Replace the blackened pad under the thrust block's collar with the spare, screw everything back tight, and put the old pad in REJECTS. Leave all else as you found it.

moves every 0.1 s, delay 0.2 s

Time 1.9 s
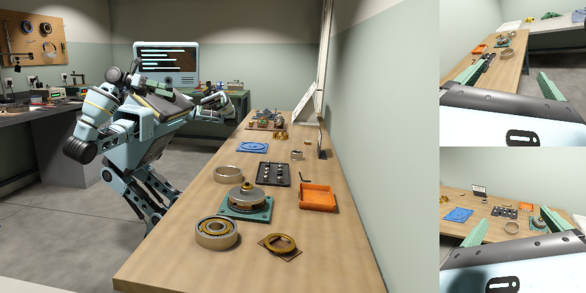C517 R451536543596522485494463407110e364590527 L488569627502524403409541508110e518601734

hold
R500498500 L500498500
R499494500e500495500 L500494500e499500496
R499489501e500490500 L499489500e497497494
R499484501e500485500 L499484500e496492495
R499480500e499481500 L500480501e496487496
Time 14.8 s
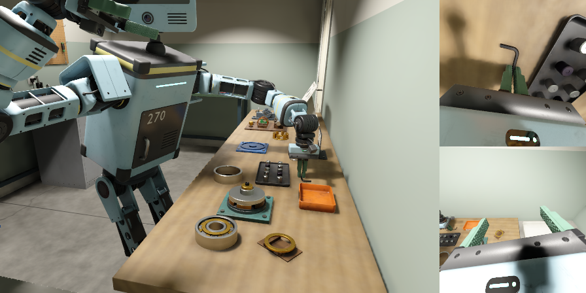C517 R463491403592530473479480404110e368537410 L580620531500600500401500514006e547543597

R517530494516499504500e515516496
R520533496516498505500e516515497
R523535500517498506500e520516496
R525536503517498506500e523516496
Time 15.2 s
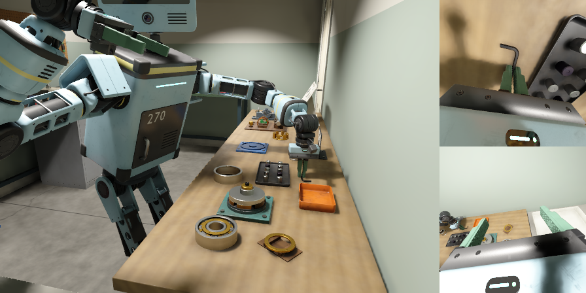C517 R469502401590539481480498402110e373543409 L580620531500600500401500514006e548543597

R528538508517497507500e525516497
R530537513516496508500e528514497
R532538519516495510500e531512497
R533539523515495512500e533511498
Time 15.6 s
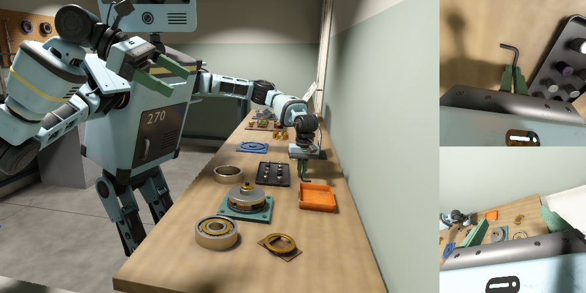C517 R482520404585552498483523404110e386551407 L580620531500600500401500514006e547543597

R533535528513495512500
R533535532512495513500
R531535536511494514500e536505501
R529532539508494514500e536501502
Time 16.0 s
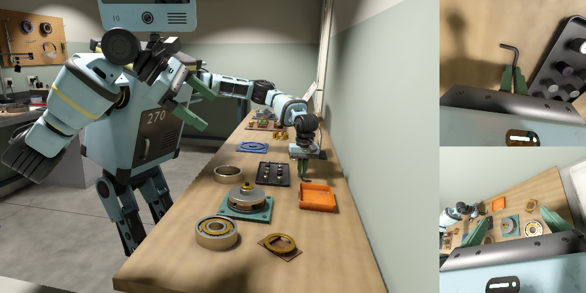C517 R496537416574565516484540410110e401555407 L580620531500600501401500514006e547543597

R526531540506494515500e537498503
R524529542504494516500e538496505
R521528541502495516500e537494506
R517526540500495515500e535492507
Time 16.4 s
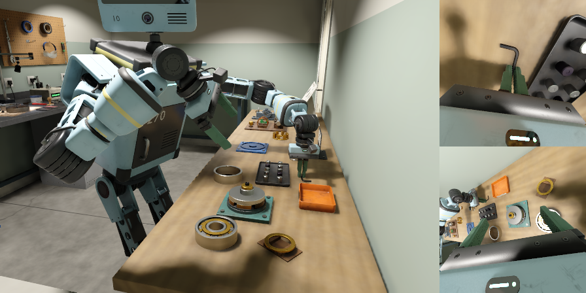C517 R506549431558576528482546413110e413555407 L580620531500600501401500514006e547543597

R513525538498496515500e533491507
R510523536496496515500e533488508
R508522531494497514500e531487509
R506519527493497513500e528487510
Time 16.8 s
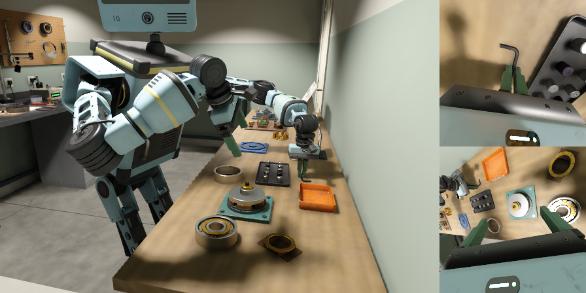C517 R514562450534589530478539410110e432551411 L580620531500600501401500514006e548543597

R503518524493498512500e525487510
R501517520492499511500e523487510
R500516516491499509500e520487510
R500513513491499508500e518487509
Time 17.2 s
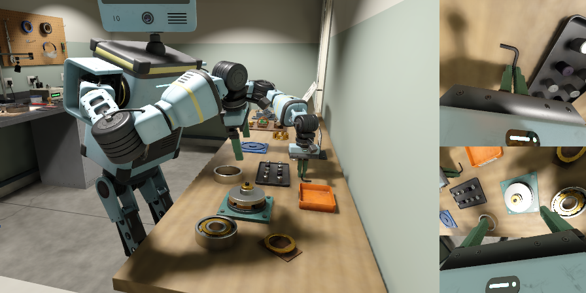C517 R516569459518596522475526407110e441546415 L580620531500600500401500514006e547543597

R500511510492500507500e516487509
R499510507493500507500e514490508
R499506505493500505500e512490507
R499507503494501504500e509493506
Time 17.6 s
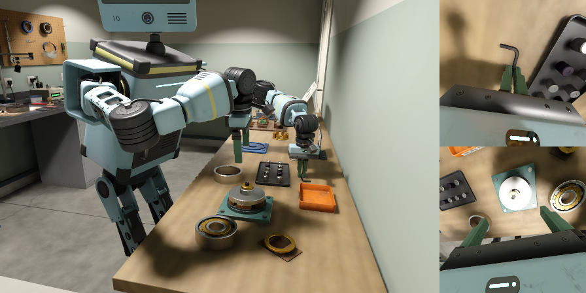C517 R516575465505600508474509404110e451539420 L580620531500600501401500514006e547543597

R500504502495500503500e507494505
R500503501497500502500e505495503
R499503501498500501500
hold
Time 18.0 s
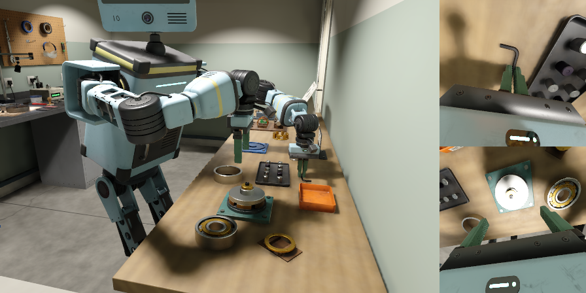C517 R515577466500600501473501404110e453537422 L580620531500600500401500514006e547543597

hold
hold
L500497500
L499492499
L496482497498498502500
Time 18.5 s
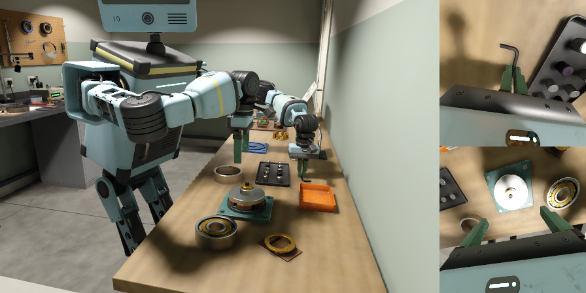C517 R515577466500600500473500404110e454537422 L580620531500600501401500514006e548543597

L493476495495495504500
L489475491493492507500
L485478488491489510500
L483484487491488511500
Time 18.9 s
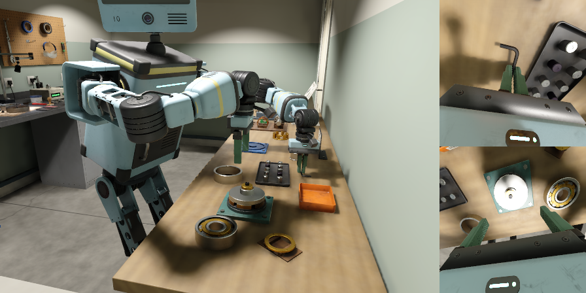C517 R515577466500600500473500404110e454537422 L578612529496600496400497509006e548540600

L483490487490488511500
L483493486490488512500
L483493486491488512500
L483493486492489512500
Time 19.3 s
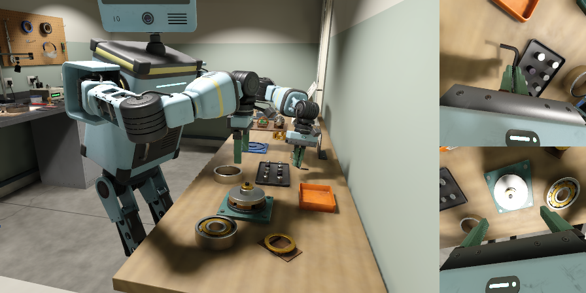C517 R515577466500600500473500404110e454537422 L571606523483596480402481493006e547542604

L483493486492489512500
L482493486492488513500e498505507
L482492486492488513500e498504508
L482492486492489513500
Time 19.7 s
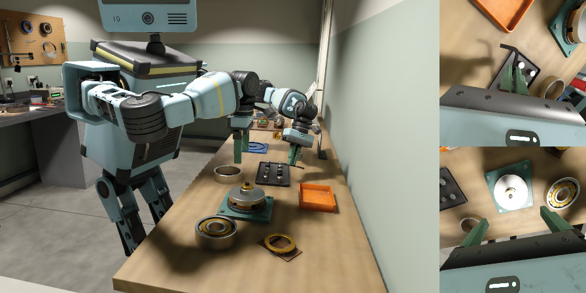C517 R515577466500600500473500404110e454537422 L564603518472590466408464482006e547544606

L481492486492489513500
L482490485492489513500
L482491485493489514500
L481491485493489514500
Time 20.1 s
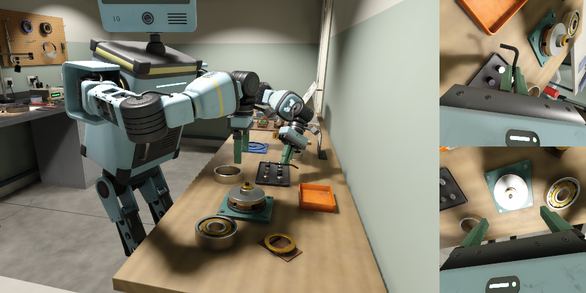C517 R515577466500600500473500404110e454537422 L555599511462577449423443471006e545548610

L480491485492489514500
L480490485492489514500
L480490485493489514500
L480490485493489513500
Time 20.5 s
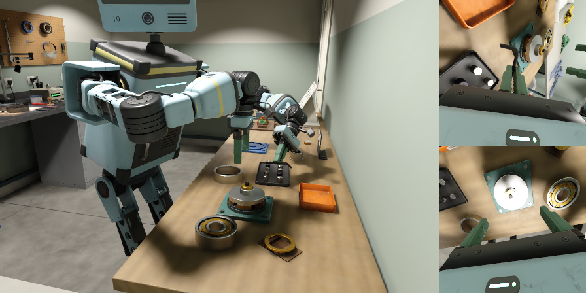C517 R515577466500600500473500404110e454537422 L548595505458564436440427467006e544551612

L479490485492490513500
L478490484492490513500
L478490484492490514500
L477490484491490514500
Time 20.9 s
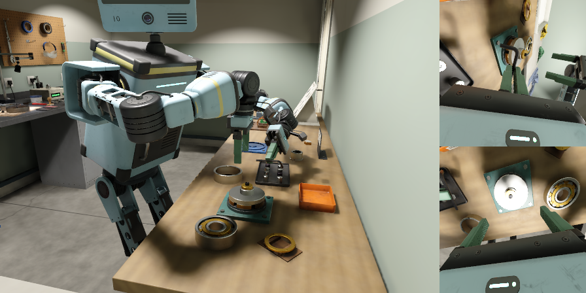C517 R515577466500600500473500404110e454537422 L539591498458548423461414467006e542556615

L477491484491490513500
L477491484491490513500
L476491484491491514500
L476492484490491514500
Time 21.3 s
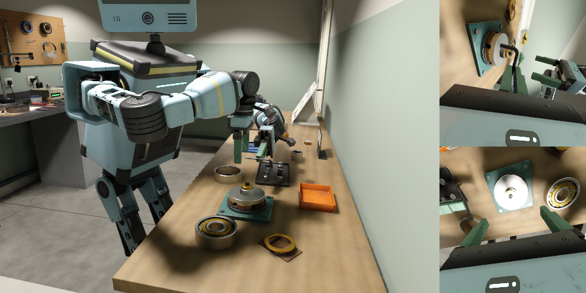C517 R515577466500600500473500404110e454537422 L528586491463527411487404476006e539563615

L477493484490492513500
L478494480491494511500
L480495475493495509500
L484498470496497506500
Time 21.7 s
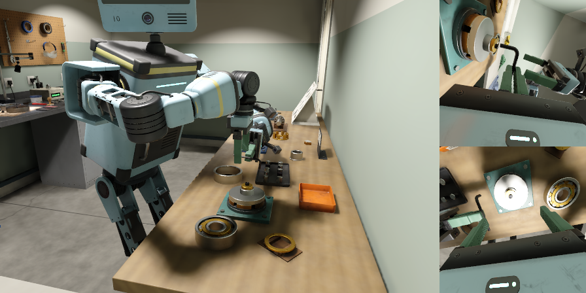C517 R515577466500600500473500404110e454537422 L519583484471510405507401488006e535572614

L488501467
L493501474499499500500
L495501483
L498500492500500500500
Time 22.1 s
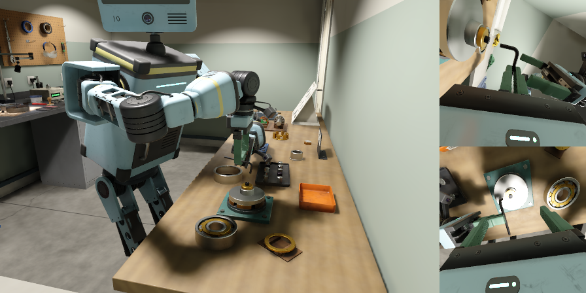C517 R515577466500600500473500404110e454537422 L511582470474500403517401496006e533579599

L499500497
hold
L500500500
hold
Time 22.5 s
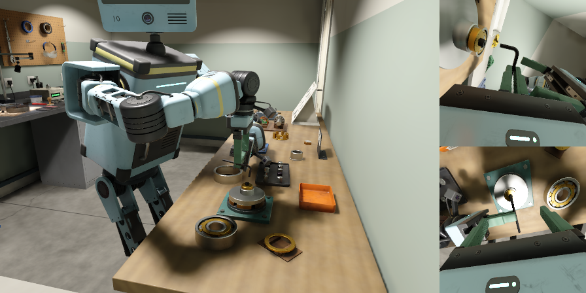C517 R515577466500600500473500404110e454537422 L511582467475500403517401496006e533579597

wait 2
L499502501500499500500
L498504502
L497507503500498501500
L498507503500497501500
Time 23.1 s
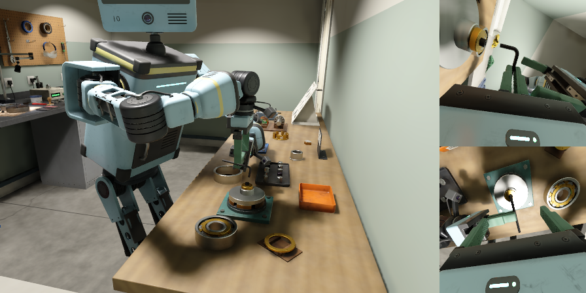C517 R515577466500600500473500404110e454537422 L510583467476500403517401496006e533579597

L498507503
L498505502500499500500
L499503501500499500500
hold
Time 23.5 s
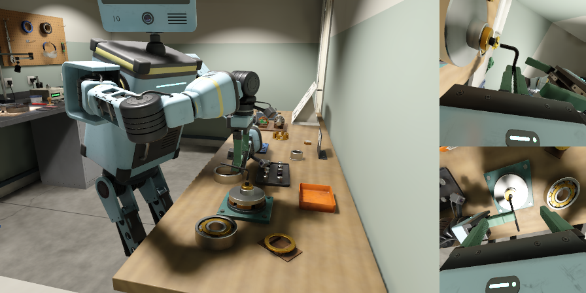C517 R515577466500600500473500404110e454537422 L509586469478500402518402496006e531581599

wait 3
L500501500
L499502500
L499504500
L500504500
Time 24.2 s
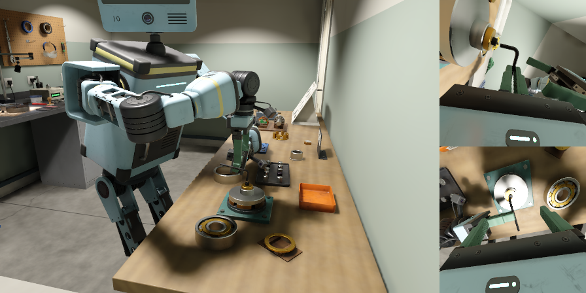C517 R515577466500600500473500404110e454537422 L509586469479500402518402496006e531582599

L500504500
L501503500
L502502500
L502502499
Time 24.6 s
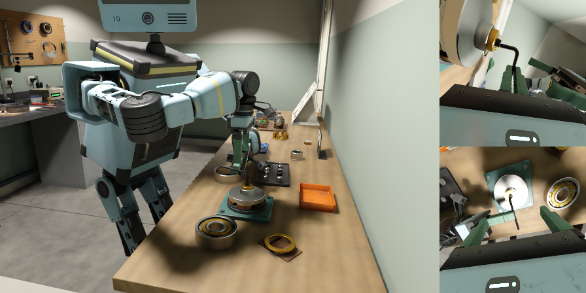C517 R515577466500600500473500404110e454537422 L509588469479500402518402496006e530583599

L501503500500499497500
L500503500499499494500
L500504501499500493500
L499505501499500492500
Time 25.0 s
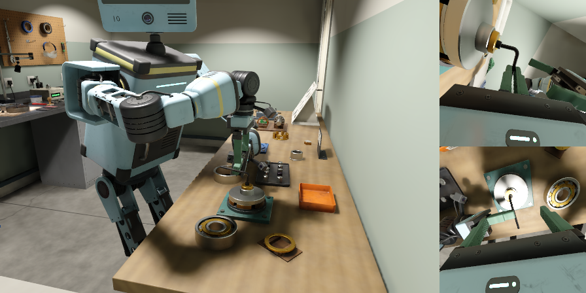C517 R515577466500600500473500404110e454537422 L509588469479500402516401497006e529584599

R501500500 L499505500499500492500
L499505500499499493500
L499504501499499496500
hold
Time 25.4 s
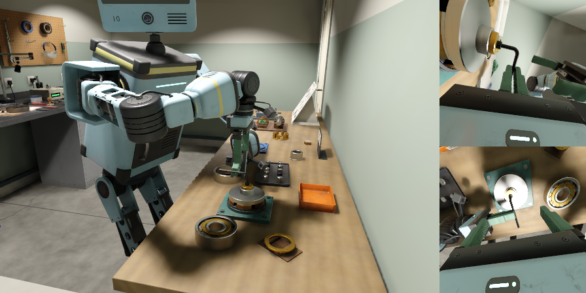C517 R515577466500600500473500404110e454537422 L508590469479500402504400499006e528586599

L500501500
L500501500
hold
hold
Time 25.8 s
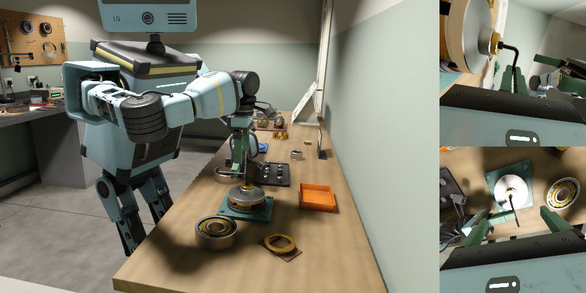C517 R515577466500600500473500404110e454537422 L508591469480499402501400501006e526587599

R500500500500500500460 L500501500500500500520
R500500500500500500460
R500500500500500500460
R500500500500500500460
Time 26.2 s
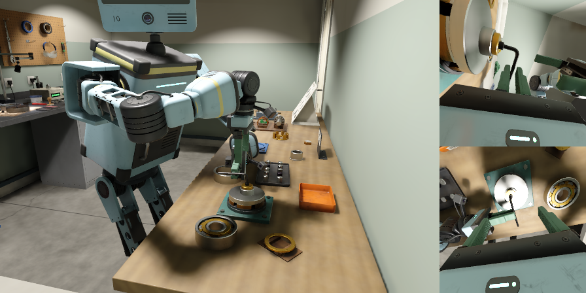C517 R515577466500600500473500404095e454537422 L508591469479499402501400501020e526587600

R500500500500500500460
R500500500500500500460
R500500500500500500460
R500500500500500500470
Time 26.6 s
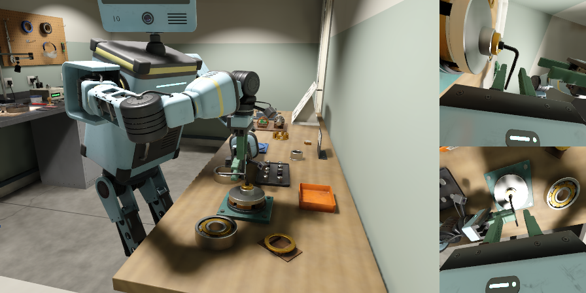C517 R515577466500600500473500404037e454537422 L508591469480499402501400501026e526587600

hold
hold
L500500503
L501500507
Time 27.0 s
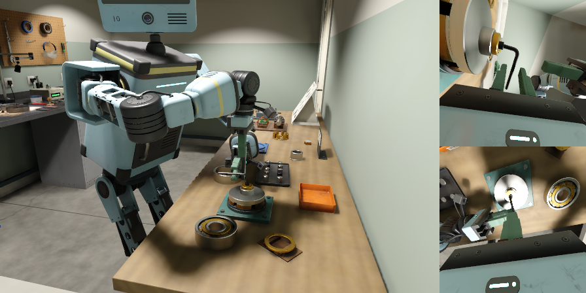C517 R515577466500600500473500404000e454537422 L508591469479499402501400501026e526587600

L503500515
L506500525
R498503504 L508499534500501500500
R494508510e500495500 L510499541501501500500
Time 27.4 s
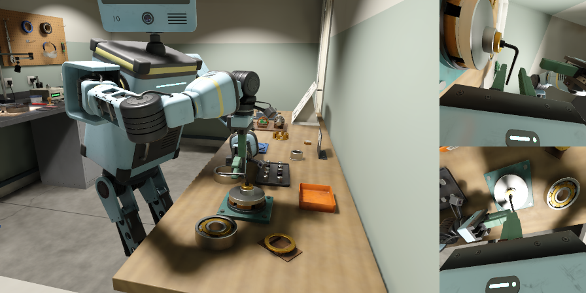C517 R515577466500600500473500404000e454537422 L509591474480499402501400500026e526587603

R489515517e500496500 L513498540501503499500
R486521522499500500500e502504502 L514498533500507499500
R486528522499500501500 L515500522500512500500
R491530515 L518500510500515500500
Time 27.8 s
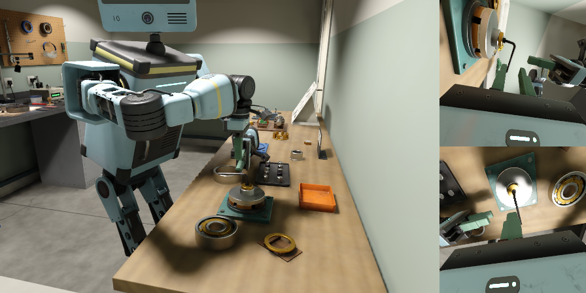C517 R512582471500600500473500404000e454536422 L514590490476501403500400499026e522586619

R496528507 L519499503500517500500
R499523502 L518499499500519500500
R497514497 L518499498500519500500
R493506491 L518499497500519500500
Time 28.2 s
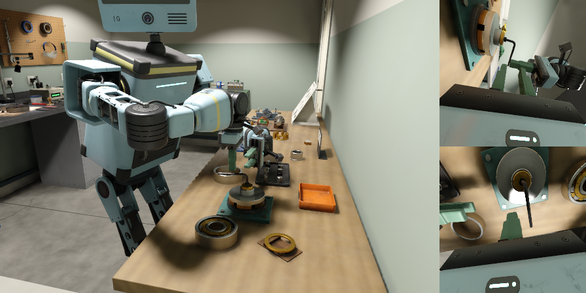C517 R509594477499600499473499404000e455542423 L521590495455501411499400499026e522587618

R491501487 L516500496500518500500
R493500488 L515500495500517500500
R495500489 L513501495500515500500
R496499487 L509500497500511500500
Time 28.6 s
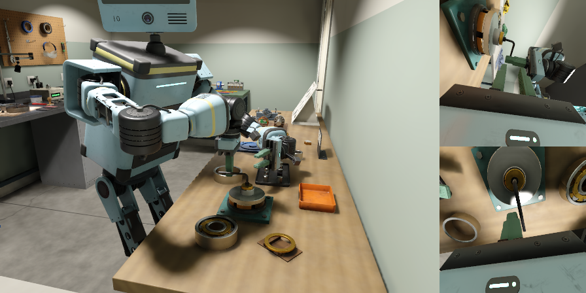C517 R505597472500600499473499404000e450544420 L530590493430500429500400500026e530582599

R496499484 L505500499500506500500
R497500481500501500500 L502500500
R501500477
R506500472
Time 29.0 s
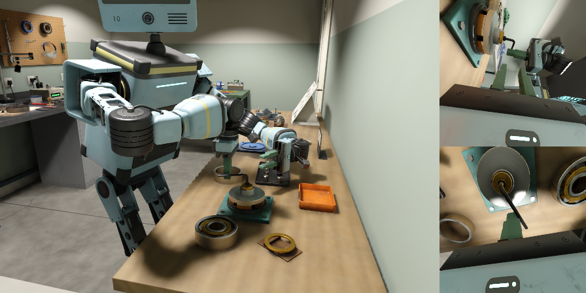C517 R504596466500600499473499404000e446543417 L533590492423500436500400500026e532580590

R515500470
R527500470
R535499476
R539499486
